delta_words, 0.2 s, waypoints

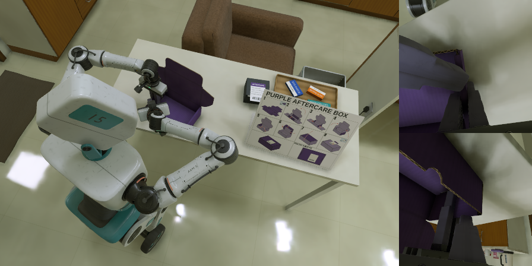R -184 1072 688, -24 61 75, -95 0 -31, 0. L -165 1141 732, 0 100 0, -85 0 53, 9. Base. Camera 1165, 4 90 44, 100 -5 0

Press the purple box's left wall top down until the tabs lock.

R right 1 down 5 tipnear 1 open 1 L down 3 tipaway 0 close 3 B500500500
